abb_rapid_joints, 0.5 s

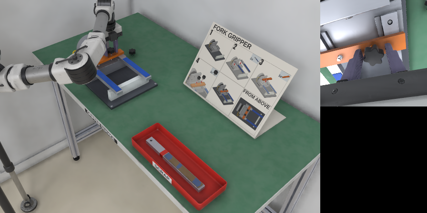R joints 35 102 -80 98 -77 98 -40, 729 135 94, 0 0 -100, 96 26 0, 43. Torso joints 593. Base. Camera 438 -1140 949, 28 68 -68, 92 -38 0
MoveAbsJ [34.8,101.6,-80.1,97.9,-77.1,98.2,-40.2], vmax, fine, tool0;
g_MoveTo 42.7;
Set_torso [593.0];
Set_base [0.0,0.0,0.0];

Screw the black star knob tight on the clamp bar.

MoveAbsJ [34.3,99.6,-78.5,97.8,-78.8,100.2,-76.2], vmax, fine, tool0;
Set_base [-0.1,-0.1,0.0];
